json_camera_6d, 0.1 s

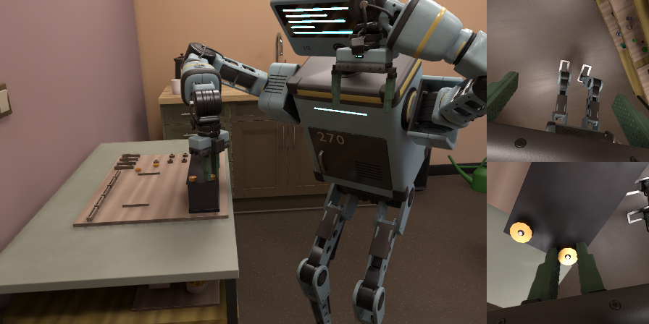R -91 37 1134, 3 94 34, 68 -27 68, 21. L 265 -132 898, 3 94 34, -78 -20 60, 110. Base. Camera 546, -3 -94 -34
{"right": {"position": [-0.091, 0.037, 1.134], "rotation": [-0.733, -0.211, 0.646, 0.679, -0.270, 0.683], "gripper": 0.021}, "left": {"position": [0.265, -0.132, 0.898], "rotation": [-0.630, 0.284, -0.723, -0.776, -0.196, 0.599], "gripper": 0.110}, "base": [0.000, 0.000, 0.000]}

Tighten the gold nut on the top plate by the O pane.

{"right": {"position": [-0.091, 0.037, 1.134], "rotation": [-0.548, -0.270, 0.792, 0.836, -0.210, 0.507], "gripper": 0.000}, "left": {"position": [0.265, -0.132, 0.898], "rotation": [-0.630, 0.284, -0.723, -0.776, -0.196, 0.599], "gripper": 0.110}, "base": [0.000, 0.000, 0.000]}
